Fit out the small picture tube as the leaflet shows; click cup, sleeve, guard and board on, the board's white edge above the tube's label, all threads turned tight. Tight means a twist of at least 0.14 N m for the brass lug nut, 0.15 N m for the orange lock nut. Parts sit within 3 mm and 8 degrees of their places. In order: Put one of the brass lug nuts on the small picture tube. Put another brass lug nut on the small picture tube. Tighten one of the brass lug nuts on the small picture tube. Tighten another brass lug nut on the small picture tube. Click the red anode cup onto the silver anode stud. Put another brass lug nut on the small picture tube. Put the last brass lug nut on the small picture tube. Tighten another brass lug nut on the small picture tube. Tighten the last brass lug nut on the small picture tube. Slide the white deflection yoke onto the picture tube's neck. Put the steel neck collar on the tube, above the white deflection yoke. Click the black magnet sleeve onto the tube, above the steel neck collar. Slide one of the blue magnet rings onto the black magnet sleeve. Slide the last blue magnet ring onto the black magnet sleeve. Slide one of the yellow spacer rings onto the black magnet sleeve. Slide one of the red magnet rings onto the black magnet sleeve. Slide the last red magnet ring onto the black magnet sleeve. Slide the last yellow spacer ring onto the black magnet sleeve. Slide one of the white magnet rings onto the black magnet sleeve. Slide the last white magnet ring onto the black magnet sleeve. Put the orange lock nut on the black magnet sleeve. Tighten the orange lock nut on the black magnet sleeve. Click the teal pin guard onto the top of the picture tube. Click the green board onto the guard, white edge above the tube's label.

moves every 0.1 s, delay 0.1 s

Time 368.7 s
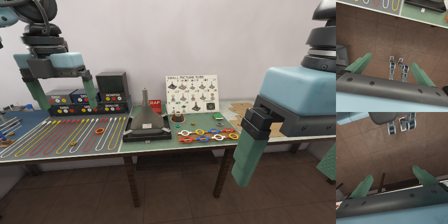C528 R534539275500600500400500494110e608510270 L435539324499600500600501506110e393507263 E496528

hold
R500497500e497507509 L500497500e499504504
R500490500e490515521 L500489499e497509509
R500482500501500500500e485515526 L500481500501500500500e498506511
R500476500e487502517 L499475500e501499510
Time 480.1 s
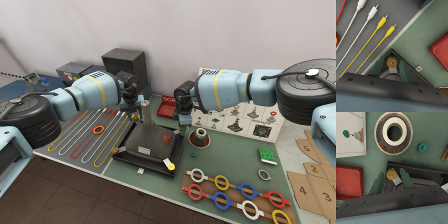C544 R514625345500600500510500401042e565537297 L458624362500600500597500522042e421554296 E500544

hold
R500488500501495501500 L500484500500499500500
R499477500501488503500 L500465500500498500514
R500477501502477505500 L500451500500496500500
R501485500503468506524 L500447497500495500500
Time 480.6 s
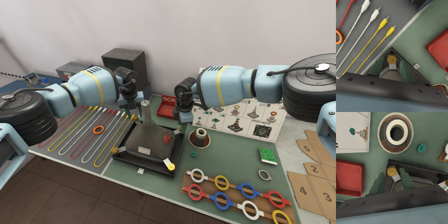C544 R514620345498600501518501402042e567534297 L459617362500600500597500524052e419550296 E500544

R504491500505465506500 L499448488500494500500
R507494499506465506500 L497455476499493500500
R508497498506466506500 L495473463499494500500
R510499498506468505500 L494489454500495500500e459488484
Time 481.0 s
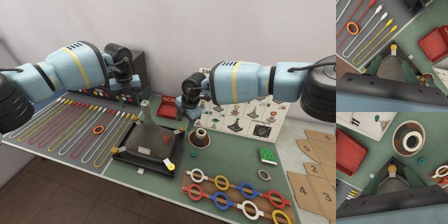C544 R515615345488599504563510423066e577533296 L458595357500600500595500532056e411539294 E500544

R511500498507468505500 L494498448500495500500e460492482
R512500498509466505500 L494500444499494500500e462495480
R513499498510465505500 L493501442499494500500e464499479
R513500498511465505500 L493502441499494500500e468498479
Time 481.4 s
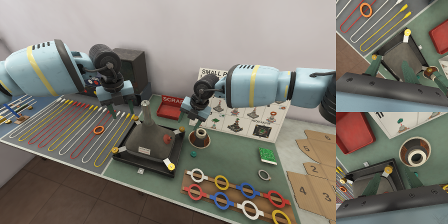C544 R520615344479597506591522465066e587536293 L455592335500600501592500540056e394535286 E500544

R512499498512465504500 L494501442499494499500
R513499498513466504500 L494500444499495499500
R513500498514466504500 L494501452499496500500
R513500498514466504500 L496501463499496500500
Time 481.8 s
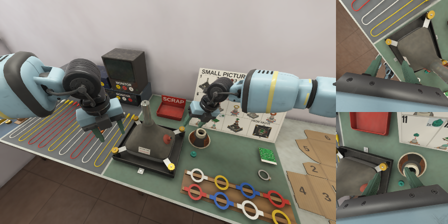C544 R526615343469594509594529520066e598540289 L451592310500600501588500548056e381535277 E500544

R513499499515467503500e519506489 L498501478
R512499499517467503500
R512499498518467503500
R513500497518468502500
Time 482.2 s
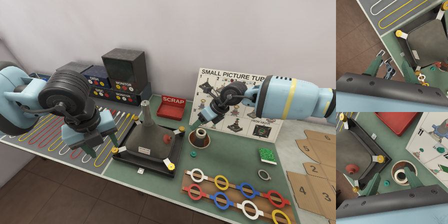C544 R531614343459590512569522568066e607543284 L450592300500600501586500551056e377535274 E500544

R512499498517472502500
R510499498515476502500 L500500499
R506499499510485501500
R502500500504494500500 L500500500
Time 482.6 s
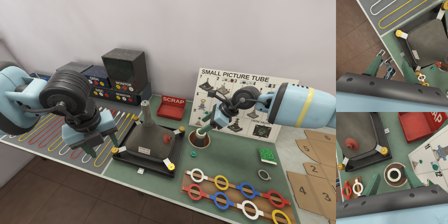C544 R536614341450585515533503594066e615548278 L450592300500600500586500551056e377535274 E500544

hold
hold
hold
hold
hold
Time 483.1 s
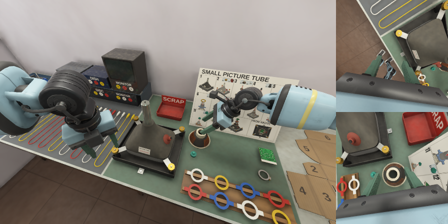C544 R537614341449585515528500596066e615549277 L450592300500600500586500551056e377535274 E500544

R499511499
R497522499499500500500
R498524500
R499519501
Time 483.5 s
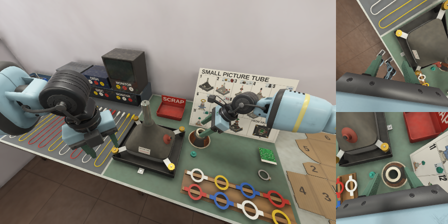C544 R536620341449585514528501596066e615551278 L450592300500600500586500551056e377535274 E500544

R499517500
R500515499
R500509500
hold
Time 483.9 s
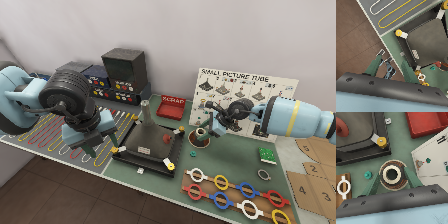C544 R536627341449585514528501596066e613555278 L450592300500600500586500551056e377535274 E500544

hold
R500500500500500500466
hold
hold
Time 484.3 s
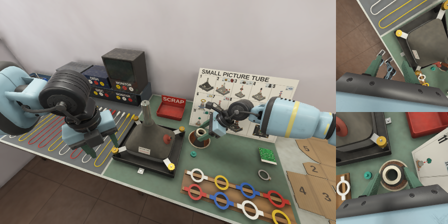C544 R536627341449585515528500596056e613556279 L450592300500600500586500551056e377535274 E500544

hold
hold
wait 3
R500483499e503488500
R500463498
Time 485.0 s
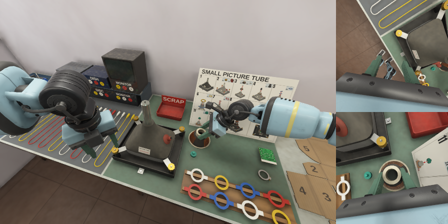C544 R536627341449585515528500596045e613556279 L450592300500600500586500551056e377535274 E500544

R498447495
R496442489
R496440487500499500500
R496441486e507471492
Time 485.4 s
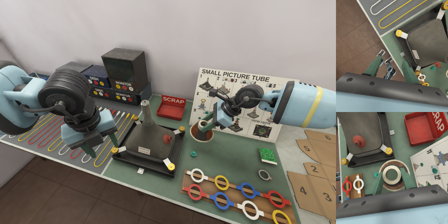C544 R535607338449585515529500596045e617545276 L450592299500600500586500551056e377535273 E500544

R496441486
R495441486
R496443486
R496441487
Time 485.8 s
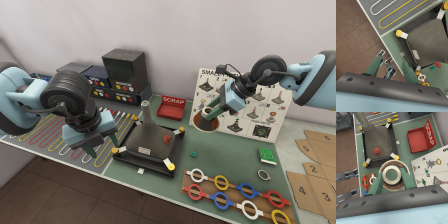C544 R533582333449585514528501596045e619534273 L450593300500600500586500551056e377535274 E500544

R496441486e499475494
R495441486e497473494 Le501499500
R491443485e493473497
R483446485e488474501
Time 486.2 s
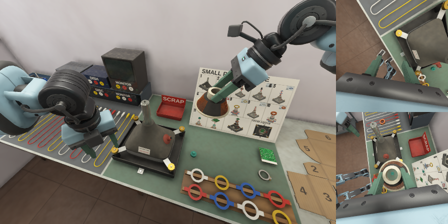C544 R532556326449585514528501596045e619523270 L450592299500600500586500551056e377535273 E500544

R468461485e481476507
R454475486501499500500e473478513
R446489490e466482518
R443501496e461487521
